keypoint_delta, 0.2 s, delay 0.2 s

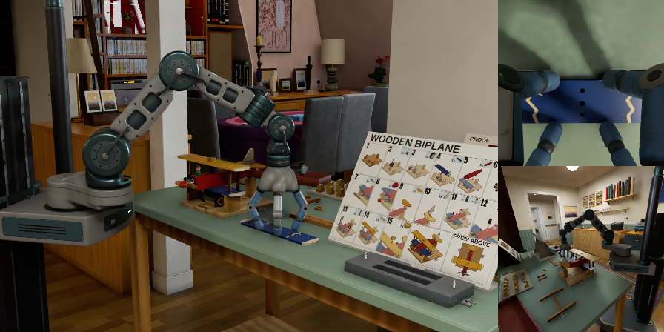R 76 450 1455, 0 100 0, -6 0 -100, 72, tips 0 -45 158, 46 0 157, 0 46 157, -46 0 157. Base. Camera 470, 0 20 98, 100 0 0

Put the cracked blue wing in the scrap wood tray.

R500484499499501485501500515t500510497i489500498m500489498r515500496 B500500500
